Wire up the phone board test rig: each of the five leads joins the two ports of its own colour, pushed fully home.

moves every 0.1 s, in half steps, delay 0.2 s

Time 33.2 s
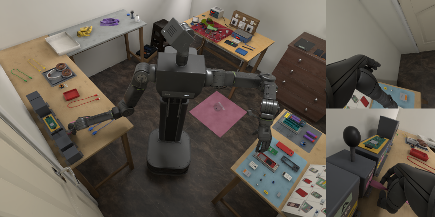C552 R352798424467590472435500576004t507528587i515552592m505538552r491536547l482535543e452755450 L631718366500600500507500600081t513510603i518411604m503410605r489410602l476412586e663695455

R501500503t506499502m500500505r500499503l501498505
Rm500500505r500499504
Rt502500501m500500505r500499504
Rl500500501
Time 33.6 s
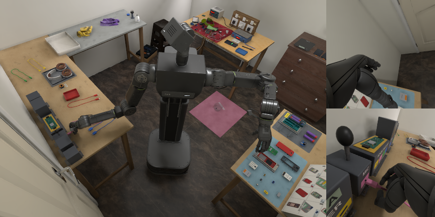C552 R353798425466589470433500575005t513527590i515552592m505537558r492535552l482533548e453756451 L631718366500600500507500600081t513510603i518411604m503410605r489410602l476412586e663695455

Rl500500501
R501498503t501500500l500500501
hold
R500498504l500500501
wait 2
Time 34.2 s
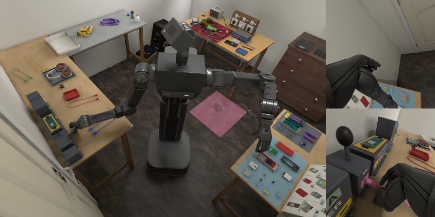C552 R354798425466589470433500575005t515527590i515552592m505537562r492534555l482533550e453756451 L631718366500600500507500600081t513510603i518411604m503410605r489410602l476412586e663695455

hold
R500498500t500504500i500495500
hold
Rt500504500i501495500
Rt500503500i501495500
Ri501495500
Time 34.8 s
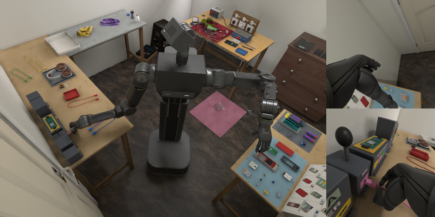C552 R354797425466589470433500575000t515531590i515547592m506537562r492534555l482533550e453756451 L631718366500600500507500600081t513510603i518411604m503410605r489410602l476412586e663695455

Rt500503500i500499500
R496498499t501504498i501495497
R493500495i501494496m500500499r500500499l500500499
R492500493i501494497m500500498r500500498
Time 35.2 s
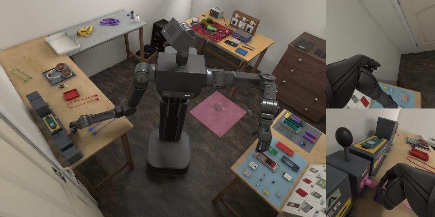C552 R354797425466589470433500575000t514532591i516546592m505537562r492534555l482533550e453756451 L631718367500600500507500600081t513510603i518411604m503410605r489410602l476412586e663695455

R489500489t501505498l501500498
R488498487t502505497i501493496m500500498
R486498486t502506497r500500499
R483498483t502507497i501492496r500501499l500500499
